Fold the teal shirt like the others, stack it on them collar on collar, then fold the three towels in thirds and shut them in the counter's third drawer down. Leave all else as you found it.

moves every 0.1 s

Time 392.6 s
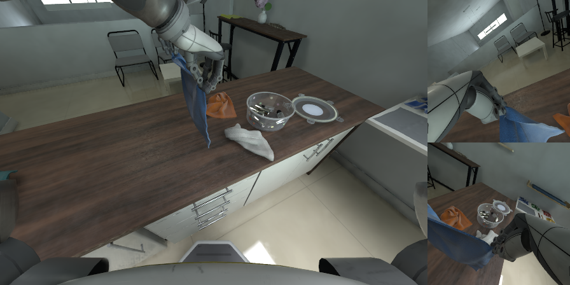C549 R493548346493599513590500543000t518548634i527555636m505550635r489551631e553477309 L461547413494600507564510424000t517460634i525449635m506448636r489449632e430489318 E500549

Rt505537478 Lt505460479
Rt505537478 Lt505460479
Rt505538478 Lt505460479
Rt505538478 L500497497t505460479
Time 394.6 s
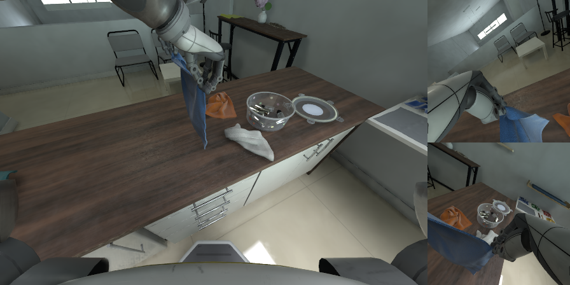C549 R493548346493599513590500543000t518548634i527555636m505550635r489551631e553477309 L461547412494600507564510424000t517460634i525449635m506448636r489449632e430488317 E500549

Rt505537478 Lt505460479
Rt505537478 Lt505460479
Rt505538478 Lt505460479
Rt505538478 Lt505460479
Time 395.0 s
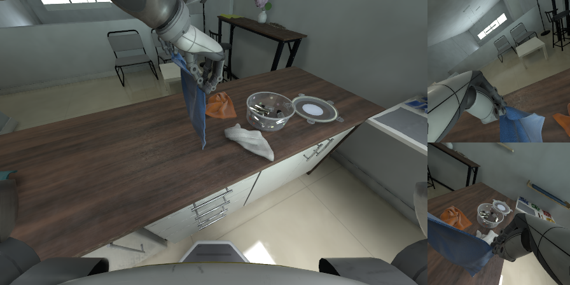C549 R493548346493599513590500543000t518548634i527555636m505550635r489551631e553477309 L461547412494600507564510424000t517460634i525449635m506448636r489449632e430488317 E500549

Rt505537478 Lt505460479
Rt505537478 Lt505460479
Rt505537478 Lt505460479
Rt505538478 Lt505460479
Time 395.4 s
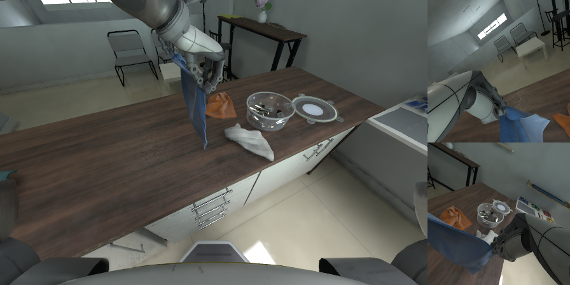C549 R493548346493599513590500543000t518548634i527555636m505550635r489551631e553477309 L461547412494600507564510424000t517460634i525449635m506448636r489449632e430488317 E500549

Rt505538478 Lt505460479
Rt505537478 Lt505460479
Rt505537478 Lt505460479
Rt505537478 Lt505460479
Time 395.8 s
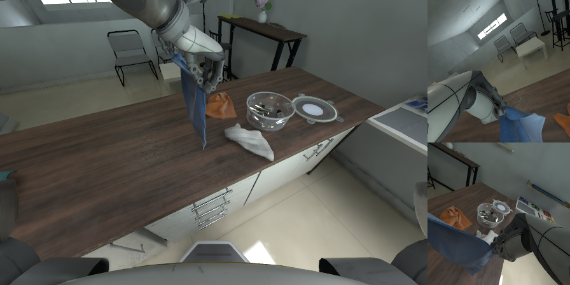C549 R493548346493599513590500543000t518548634i527555636m505550635r489551631e553477309 L461547412494600507564510424000t517460634i525449635m506448636r489449632e430488317 E500549

Rt505538478 Lt505460479
Rt505538478 Lt505460479
Rt505537478 Lt505460479
Rt505537478 Lt505460479
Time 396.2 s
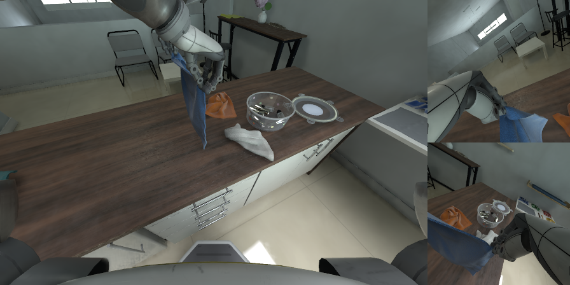C549 R493548346493599513590500543000t518548634i527555636m505550635r489551631e553477309 L461547412494600507564510424000t517460634i525449635m506448636r489449632e430488317 E500549

Rt505537478 Lt505460479
Rt505538478 Lt505460479
Rt505538478 Lt505460479
R502502500t505537478 L502503499t505460479
R505508501499498499500t505537478 L506509501t505460479
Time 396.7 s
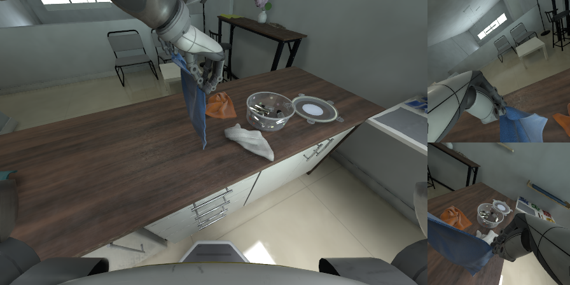C549 R493549346493599514590500543000t518548634i527555636m505550635r489551631e553477309 L461547412494600507564510424000t517460634i525449635m506448636r489449632e430489318 E500549

R508513502498497499500t505537478 L508514503t505460479
R510515503498497499500t505537478 L509516504t505460479
R510514504498497499500t505537478 L510516503501501500500t505460479
R509514502498496499500t505537478 L509516502t505460479
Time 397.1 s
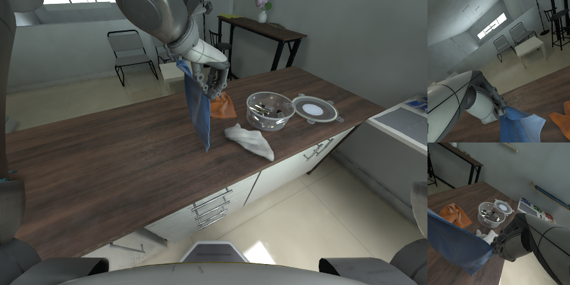C549 R496555348494599510588500547000t518548634i527555636m505550635r489551631e556480311 L465554414494600508564510424000t517460634i525449635m506448636r489449632e432492320 E500549

R504514499498496499500t505537478 L504515500t505460479
R496513496499496499500t505537478 L496513496t505460479
R490512494500496499500t505537478 L490512494t505460479
R487512492500495500500t505537478 L486512493t505460479e493501500
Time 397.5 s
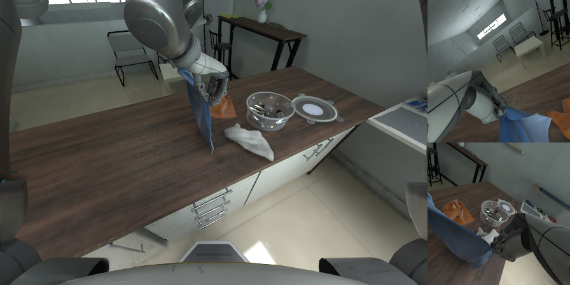C549 R495561347495600508585500552000t518548633i527555636m505550635r489551631e555483313 L464560414494599508564510424000t517460634i525449635m506448636r489449632e431493321 E500549

R487512492500495500500t505537478 L486511492t505460479e492501500
R488512493500496500500t505537478 L489511492t505460479
R488512493500496501500t505537478 L488512492t505460479
R487514492500495501500t505537478 L486514492t505460479
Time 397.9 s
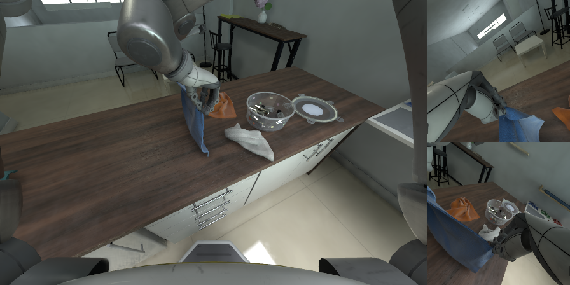C549 R490567345495600508582500558000t518548633i527555636m505550635r489551631e550485315 L458566411494599508564510424000t517460634i525449635m506448636r489449632e426493320 E500549

R486514491500495500500t505537478 L485514492t505460479
R485515491500496500500t505537478 L484514491t505460479
R485515491500496500500t505537478 L485514491t505460479
R485515491500496500500t505537478 L485515491t505460479
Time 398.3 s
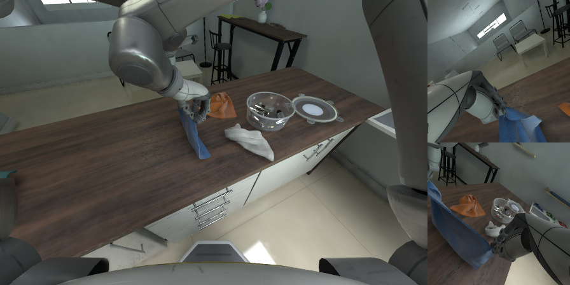C549 R484573341494600508578500563000t518548633i527555636m505550635r489551631e544488316 L451572408494599508564510424000t517460634i525449635m506448636r489449632e421493319 E500549

R485514491500496501500t505537478e484507501 L485515491t505460479
R486515491500496501500t505537478 L485514491t505460479
R486515491500496500500t505537478 L486514491t505460479
R486515491500496500500t505537478 L485514491t505460479
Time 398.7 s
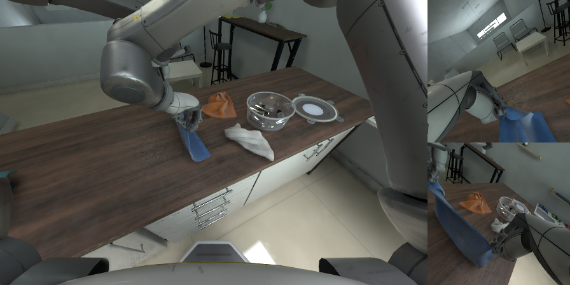C549 R478579339494600507575500567000t518548633i527555636m505550635r489551631e537491317 L446578405494599508564510424000t517460634i525449635m506448636r489449632e415494318 E500549

R489511492500496500500t505537478 L489511493t505460479
R495504496t505537478 L495505496t505460479
Rt505537478 Lt505460479
R502499499500500501500t505537478 Lt505460479
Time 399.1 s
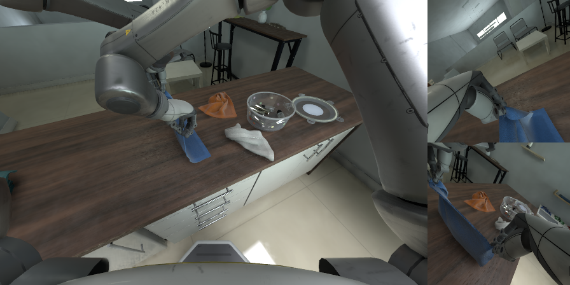C549 R474583337494600507572500570000t518548633i527555636m505550635r489551631e533492317 L442582403494599508564510424000t517460634i525449635m506448636r489449632e413495317 E500549

Rt505537478 Lt505460479
Rt505537478 Lt505460479
Rt505537478 Lt505460479
Rt505537478 Lt505460479
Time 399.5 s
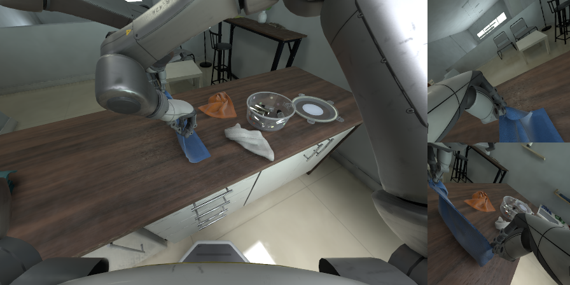C549 R474583337493600507572500569000t518548633i527555636m505550635r489551631e533492317 L441582403494599508564510424000t517460634i525449635m506448636r489449632e413495317 E500549

R501499500t505537478 L501499500t505460479
Rt505537478 Lt505460479
Rt505537478 Lt505460479
Rt505537478 Lt505460479
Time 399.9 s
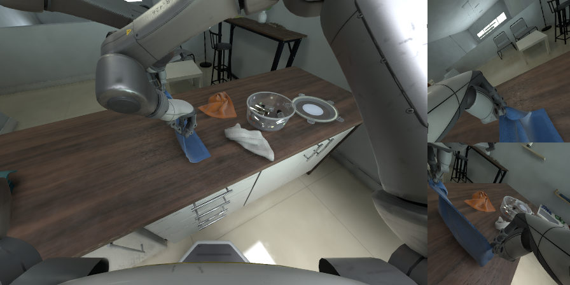C549 R473583337493600507572500569000t518548633i527555636m505550635r489551631e533493317 L441582404494599508564510424000t517460634i525449635m506448636r489449632e413495317 E500549

Rt505537478 Lt505460479
Rt505537478 Lt505460479
Rt505537478 Lt505460479
R502499499t505537478 L503499499t505460479
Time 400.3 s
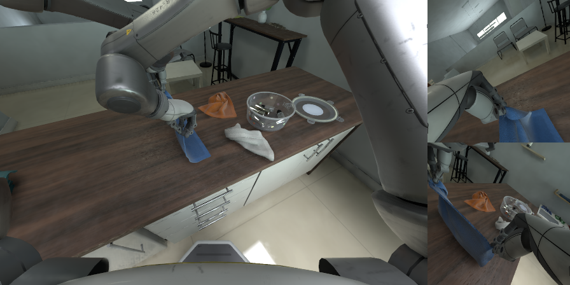C549 R473583337493600507572500569000t518548633i527555636m505550635r489551631e533493317 L441582404494599508564510424000t517460634i525449635m506448636r489449632e413495317 E500549

R504499499t505537478 L505499500t505460479 B500500502
R506499500500501500500t505537478 L507499501500501501500t505460479 B500500505
R506499500t505537478 L509499502500502500500t505460479 B500499507
R507499500500502500500t505537478 L512499502500502500500t505460479 B500499509
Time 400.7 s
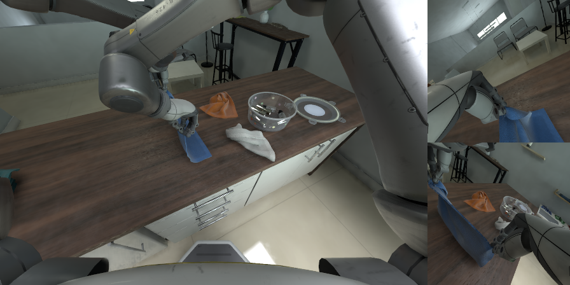C549 R475583337493600507573500569000t518548633i527555636m505550635r489551631e535492317 L444582404494599508563510423000t517460634i525449635m506448636r489449632e415496318 E500549

R509499500t505537478 L515499502500502500500t505460479e512502506 B500499511
R511499500500502500500t505537478 L517498503501503500500t505460479 B500499513
R512499501500503500500t505537478 L518498504501503500500t505460479 B500499514
R514499501500504500500t505537478 L521499504500503500500t505460479 B500499516
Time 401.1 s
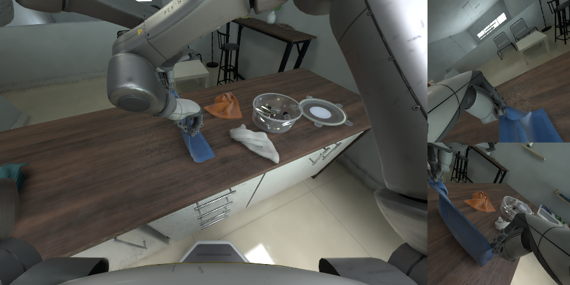C549 R479583338494600507575500566000t518548633i527555636m505550635r489551631e537492318 L450582406494599509560511421000t517460634i525449635m506448636r489449632e419496320 E500549

R515499501500503500500t505537478 L523499505500504500500t505460479 B500499518
R516500501500503500500t505537478 L525499505500504500500t505460479 B500499519
R516499501501504500500t505537478 L527499504501504500500t505460479 B501498520
R517499501500505500500t505537478 L528499504501505500500t505460479 B501498521
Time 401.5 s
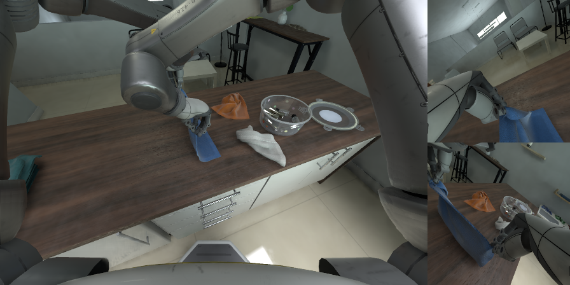C549 R485583339494600508579500562000t518548633i527555636m505550635r489551631e542492319 L460583409494599509556510418000t517460634i525449635m506448636r489449632e425498323 E500549

R519499501500505500500t505537478 L529498505500505500500t505460479 B500498523
R519499500500504500500t505537478 L530499505500505500500t505460479 B500499523
R518499499500504499500t505537478 L531499503501505500500t505460479 B500498524
R519499499500505499500t505537478 L532499502501505499500t505460479 B500498524
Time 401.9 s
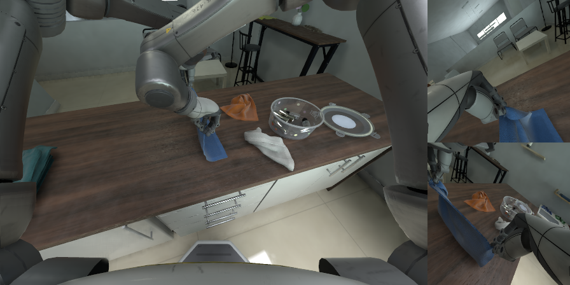C549 R493583339495600508583500556000t518548633i527555636m505550635r489551631e547491319 L473582411495599509550511414000t517460634i525449635m506448636r489449632e433500325 E500549

R520499500500505500500t505537478 L532499502500505499500t505460479 B500498525
R520499499500505500500t505537478 L532499502500505500500t505460479 B500498525
R519500499500505500500t505537478 L532499502500505500500t505460479 B500498525
R519499499500505500500t505537478e514498499 L532499501501505500500t505460479 B501499524
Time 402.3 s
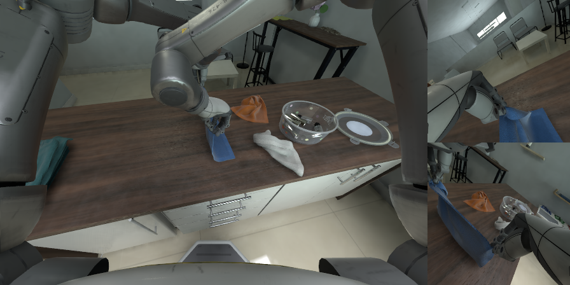C549 R501583340495600509587500550000t518548633i527555636m505550635r489551631e553491319 L486583412496600509543510410000t517460634i525449635m506448636r489449632e441503327 E500549

R519499498500504500500t505537478 L530498500501505500500t505460479e522507503 B501499523
R518499498500504500500t505537478 L529498500500505500500t505460479e522507503 B500498523
R517499497500504499500t505537478 L528499499500505500500t505460479 B500498523
R517499497500504499500t505537478 L527499498501504499500t505460479 B500498521
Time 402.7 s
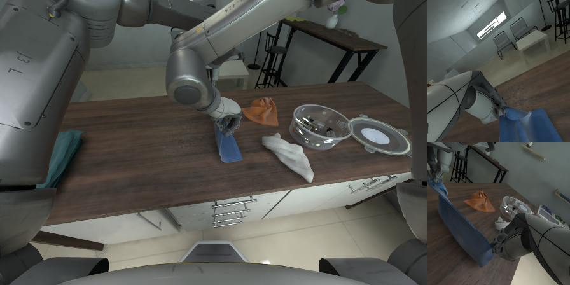C549 R508583339496600509590500544000t518548633i527555636m505550635r489551631e559489319 L498583413496599509537510408000t517460634i525449635m506448636r489449632e449505328 E500549

R515500497500504500500t505537478 L526499498501504499500t505460479 B500499520
R514500497500504500500t505537478 L524499498500504500500t505460479 B500499519
R513499497500503500500t505537478 L521499498500504500500t505460479 B500499517
R511499497500503500500t505537478 L519499498500504500500t505460479 B500498516
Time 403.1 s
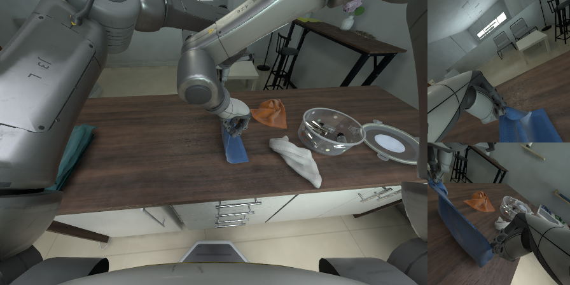C549 R514583338496600509592500539000t518548633i527555636m505550635r489551631e564489318 L509583412497599510532510406000t517460634i525449635m506448636r489449632e455507328 E500549

R511499497500503500500t505537478 L518499497t505460479 B500499514
R509499497t505537478 L515499497501502500500t505460479 B500499512
R507499498500502500500t505537478 L512499498501502500500t505460479 B500499510
R505499498t505537478 L509499498500502499500t505460479 B501499509
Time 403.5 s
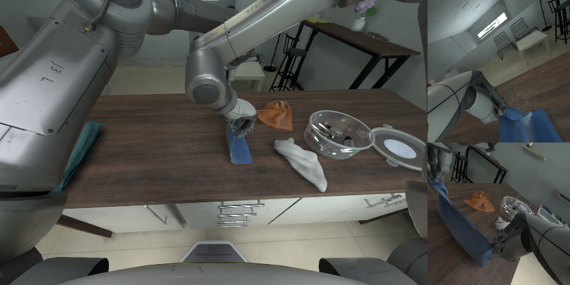C549 R518583338496600509594500535000t518548633i527555636m505550635r489551631e567489318 L515583412497599510528511405000t517460634i525449635m506448636r489449632e460509328 E500549

R504499498500501500500t505537478 L507499498t505460479 B501500506
R502499498t505537478 L504499499500501500500t505460479 B500500504
R501499498t505537478 L502499498t505460479
Rt505537478 Lt505460479
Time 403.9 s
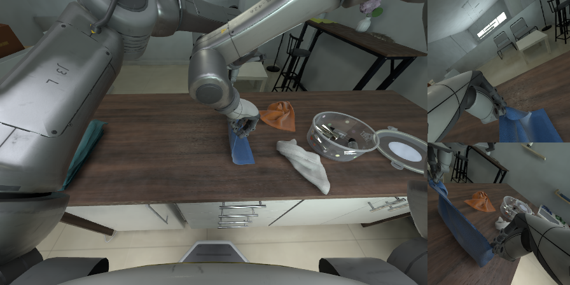C549 R520583337496600509594500534000t518548633i527555636m505550635r489551631e568489317 L518583412497599510527510404000t517460634i525449635m506448636r489449632e461510328 E500549

Rt505537478 Lt505460479
Rt505537478 Lt505460479
Rt505537478 Lt505460479
Rt505537478 Lt505460479
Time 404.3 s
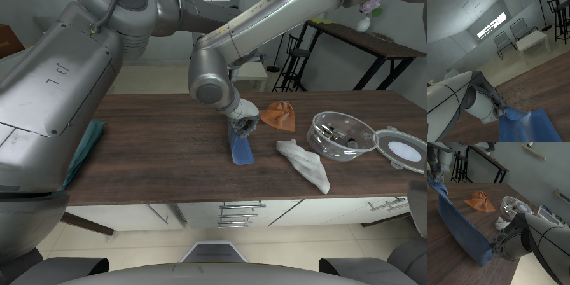C549 R520583338496600509594500534000t518548633i527555636m505550635r489551631e568489318 L518583412497599510527510404000t517460634i525449635m506448636r489449632e461510328 E500549

Rt505537478 Lt505460479
Rt505537478 Lt505460479
Rt505537478 Lt505460479
Rt505537478 Lt505460479
Rt505537478 Lt505460479
Rt505537478 Lt505460479
Rt505537478 Lt505460479
R498501499t505537478 L498500498t505460479
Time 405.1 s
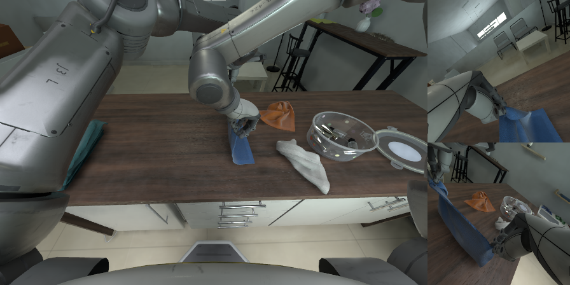C549 R520583338496600509594500534000t518548633i527555636m505550635r489551631e568489318 L518583412497599510527510404000t517460634i525449635m506448636r489449632e461510328 E500549

R492506498500499500500t505537478 L492506498t505460479
R486511498500498500500t505537478 L486511498t505460479
R483514499500498500500t505537478 L482514498t505460479
R482515499500498500500t505537478 L482514498t505460479
